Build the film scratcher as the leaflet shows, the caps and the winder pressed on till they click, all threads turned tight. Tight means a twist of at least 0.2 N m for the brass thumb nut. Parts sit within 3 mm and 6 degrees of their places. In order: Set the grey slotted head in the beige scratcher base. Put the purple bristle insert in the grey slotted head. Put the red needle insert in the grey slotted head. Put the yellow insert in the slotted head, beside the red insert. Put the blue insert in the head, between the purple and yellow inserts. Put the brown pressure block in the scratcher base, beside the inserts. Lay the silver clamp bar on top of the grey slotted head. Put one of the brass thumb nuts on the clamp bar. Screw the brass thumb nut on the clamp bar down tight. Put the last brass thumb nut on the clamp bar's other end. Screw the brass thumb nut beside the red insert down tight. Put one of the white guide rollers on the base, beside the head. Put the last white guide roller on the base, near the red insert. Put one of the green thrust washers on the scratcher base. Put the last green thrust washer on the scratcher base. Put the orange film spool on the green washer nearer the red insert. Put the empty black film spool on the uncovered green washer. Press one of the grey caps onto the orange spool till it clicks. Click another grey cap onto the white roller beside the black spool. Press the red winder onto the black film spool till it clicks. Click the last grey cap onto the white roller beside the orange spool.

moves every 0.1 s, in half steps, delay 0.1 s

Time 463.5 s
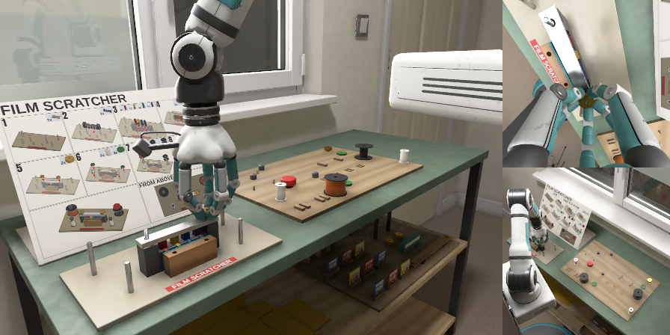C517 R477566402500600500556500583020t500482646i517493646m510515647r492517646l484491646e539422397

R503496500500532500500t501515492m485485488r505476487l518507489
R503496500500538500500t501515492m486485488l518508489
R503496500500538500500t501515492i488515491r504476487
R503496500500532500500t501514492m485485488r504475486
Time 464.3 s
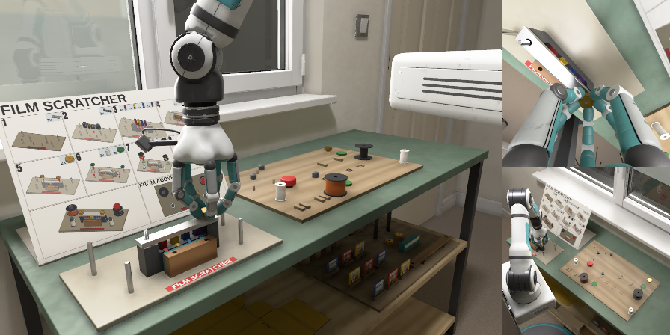C517 R477566402500600500581500559021t500482647i518498646m512513646r492517646l483494647e539422397

Rt502515491m483487488
Rt501512494i489505494m488489492r506482490l515504492
Rt500504498i496502498m495497497r501493497l505502497
Rt500499500i500501500m500501500r499500500l499500500
R503498500i501501500m500501500r499500500
R503498500i501501500r499500500
Rt500499500m500501500r499500500l500500499
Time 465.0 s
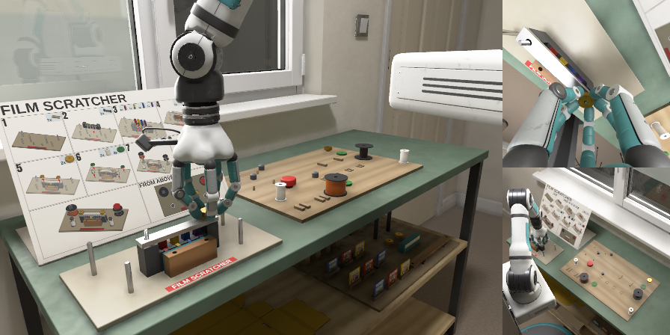C517 R477566402500600500581500558024t500480647i520497647m514514647r492519647l481494647e539422397

Rt500497499i503500499m501503499r497502499l498499499
Rt500493499i507497499m503507499r493504499l493497499
Ri507495500r493504500
Rt500496500i504496500m502505500r495502500l495499500
Ri501497501m500502501r497500501
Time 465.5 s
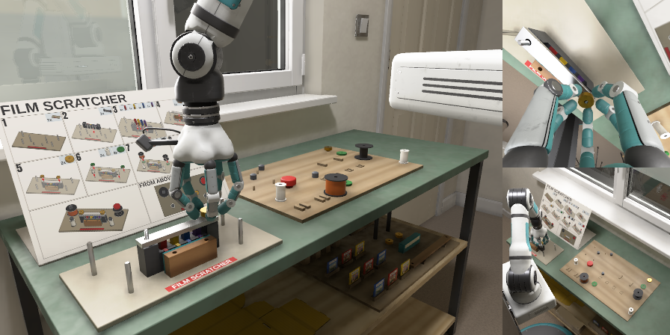C517 R477566402500600500582500558035t500474646i525495646m516519646r487522646l476492646e539422397

hold
hold
R503486500t500496500i504498500m502504500r497503500l496499500
R503470500m503504500r497504500l496498500
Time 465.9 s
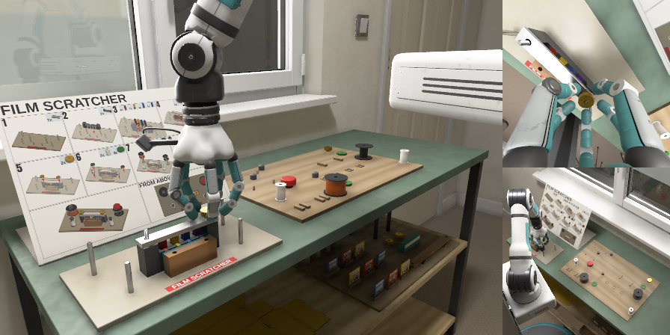C517 R477566402501600500582500558039t500472646i526492647m516522647r484522647l474492646e539422397

R506450508t500496500
R512442519500498500500
R522454538500492500500
R533474559500488500500
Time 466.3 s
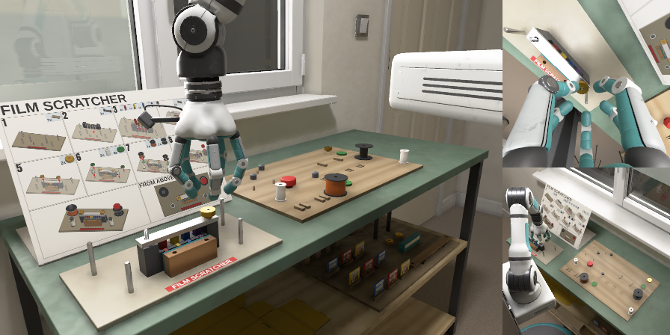C517 R479556405500600500581500559048t500468646i530490647m519525647r481526647l470490646e544416397

R544488582500486500500
R555496600500482500500
R560500610500480500500
R560498613500478500500
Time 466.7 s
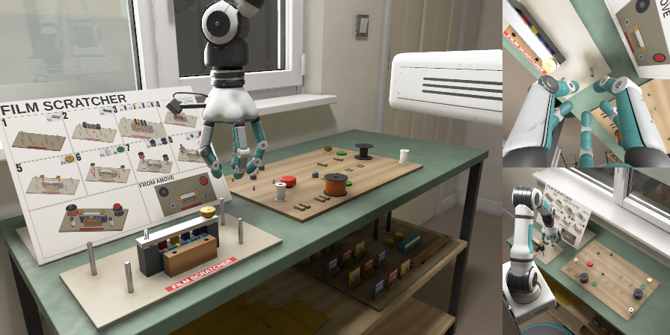C517 R489554424500600499573501569048t500468646i530490647m519526647r481526647l470490646e550412406

R562498614501478501500
R563498613503480500500
R563498613501480499500
R560498613501478499500
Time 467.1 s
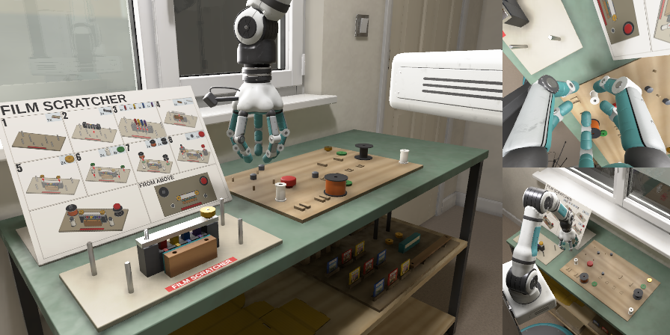C517 R502554449500600499561501579048t500468646i530490647m519526647r481526647l470490646e556411418

R563498613501478499500
R563498613503478500500
R562498614501478501500
R563498613500480500500
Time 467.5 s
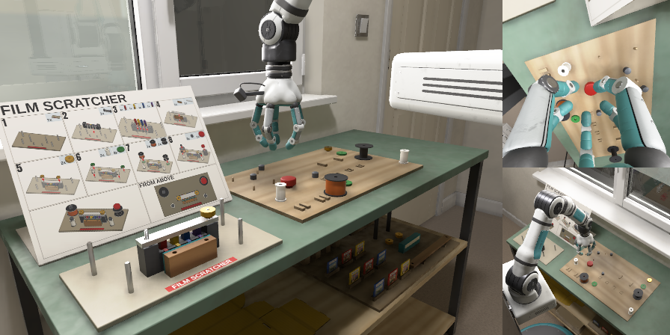C517 R515554474500600499547501588048t500468646i530490647m519526647r481526647l470490646e562412430

R563498613501480499500
R560498613503478500500
R560498613503478500500
R562498614501480499500
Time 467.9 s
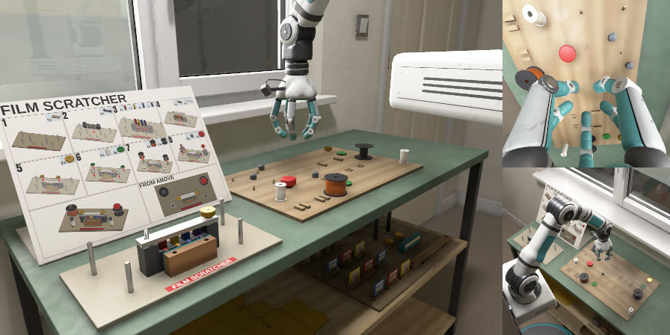C517 R528554499500600499532501595048t500468646i530490647m519526647r481526647l470490646e569416442

R562498614501480499500
R563498613500478500500
R561500611501478501500
R562506611503480500500
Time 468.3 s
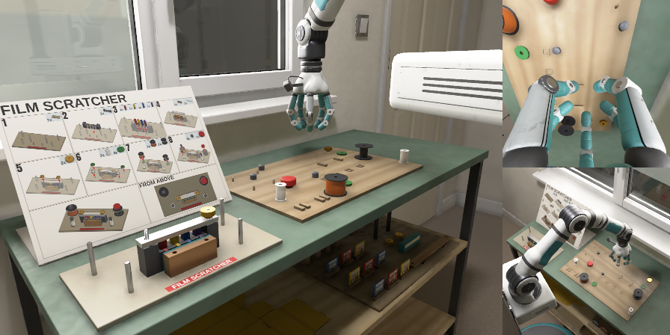C517 R541554524500600499516501599048t500468646i530490647m519526647r481526647l470490646e575424454

R562520614503480500500
R560536613501480499500
R557556604500480500500
R552570592501482501500
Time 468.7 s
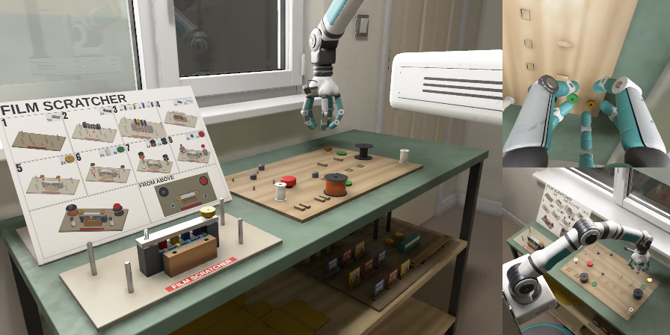C517 R554560549501600499501501600048t500468646i530490647m519526647r481526647l470490646e581440466

R541570571503486500500
R528558549503492500500
R516540527503496500500
R506524511
